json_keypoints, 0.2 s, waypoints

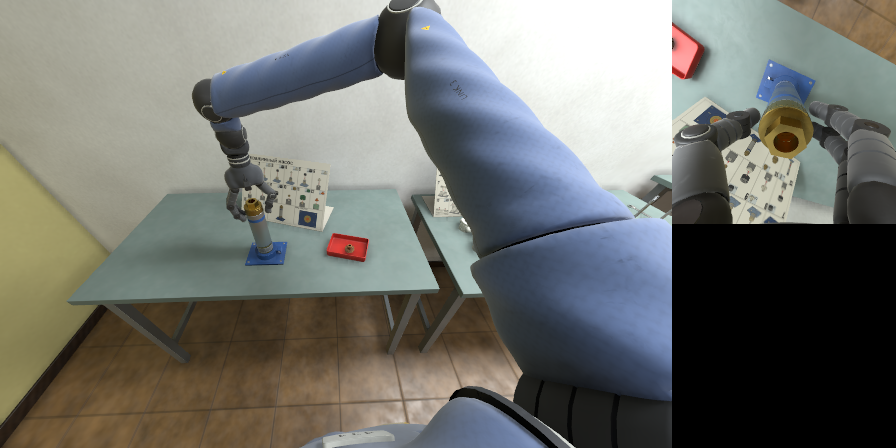R 806 74 225, -1 -1 -100, -9 100 0, 63, tips 0 -43 176, 15 42 178, -15 42 178. Base. Head -16 41. Camera 139 -26 705, 72 -21 -66, -28 -96 0
{"arm": {"points": [806.8, 74.4, 345.0, 810.0, 32.6, 225.2, 802.2, 114.9, 224.8], "thumb": [0.0, -43.2, 176.3], "index": [15.2, 42.1, 178.1], "middle": [-15.2, 41.9, 178.4]}, "base": [0.0, 0.0, 0.000], "head": [-0.281, 0.716]}

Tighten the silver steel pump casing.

{"arm": {"points": [808.0, 73.6, 345.8, 827.6, 37.5, 225.6, 787.4, 110.3, 225.9], "thumb": [0.0, -43.5, 176.3], "index": [15.2, 42.6, 178.1], "middle": [-15.2, 42.2, 178.4]}, "head": [-0.278, 0.717]}
